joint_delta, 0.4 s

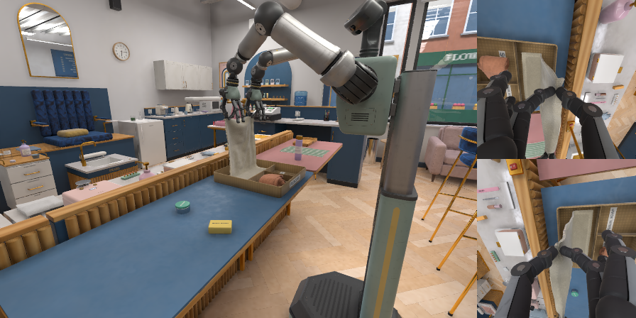R joints 131 13 -128 87 -61 31 -16, 625 -101 327, 18 0 -98, -98 4 -18, 1, tips 0 -6 145, 23 78 145, 0 13 146, -23 78 145. L joints 131 15 -128 85 -64 31 -25, 634 125 336, 18 0 -98, 98 -4 18, 0, tips 0 8 146, 23 -77 145, 0 -9 148, -23 -77 145. Torso joints 818. Base. Camera 0 1100 437, 49 -83 -27, -86 -51 0

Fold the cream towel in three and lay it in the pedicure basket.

R420486505426510428461499t500514492i500500500m500479490r500500500 L424484508430517435468500t500483491i500500500m500526486r500499500 B500500500
